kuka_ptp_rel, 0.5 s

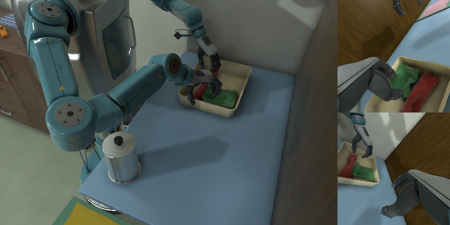R joints 65 54 -73 124 46 -51 35, 458 -117 1023, 16 14 -98, 74 64 21, 62, tips 14 8 125, 21 85 126, 4 85 126. L joints 32 50 -48 122 36 -61 27, 436 169 938, 7 -4 -100, -85 52 -8, 35, tips 15 -22 124, 21 -72 126, 4 -72 125. Torso joints 377. Base. Camera 519 -775 1582, -19 69 -70, 97 26 0

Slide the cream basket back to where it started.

R: GRIP(62.2)
L: PTP_REL {A1 -13.79, A2 -1.59, A3 0.86, A4 9.04, A5 -23.17, A6 -6.12, A7 18.26}
L: GRIP(35.4)
